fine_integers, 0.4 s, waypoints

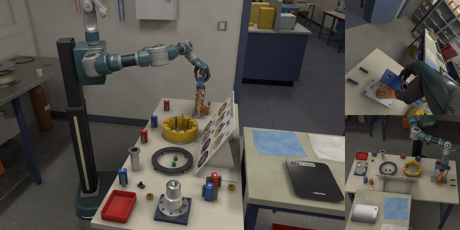R 685 4 1031, -1 -2 -100, 94 -35 0, 35, tips 15 20 124, 24 70 126, 6 70 126, -10 43 55, -22 42 51. Base. Camera 264 -1552 1601, 13 88 -46, 99 -15 0
68530,419,103068,25712,17825,-374,3470,1483,2040,12429,2362,6989,12556,606,7031,12550,-1015,4277,5541,-2208,4223,5066,0,0,0

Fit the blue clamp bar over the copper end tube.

68507,474,102015,25714,17824,-377,1973,1612,4031,11936,2244,5927,12319,623,6048,12206,-1047,4219,5573,-2168,4223,5061,-1,-6,-1
